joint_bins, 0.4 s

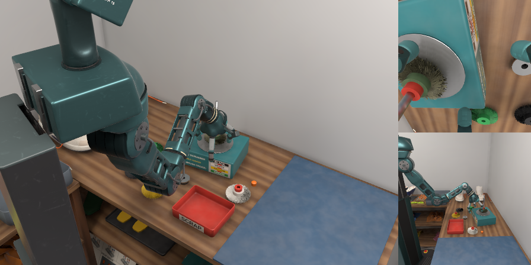R joints -33 26 93 -26 -80 -134, 540 248 923, 14 15 -98, -96 25 -10, 107, tips 0 -62 153, 54 31 152, -54 31 152. Torso joints 703. Base. Camera -193 -639 1839, 48 64 -60, 80 -60 0

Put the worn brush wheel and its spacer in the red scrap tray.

125 142 99 125 140 137 185 128 128 128 128 128 128 128 128 128 128 128 128 128
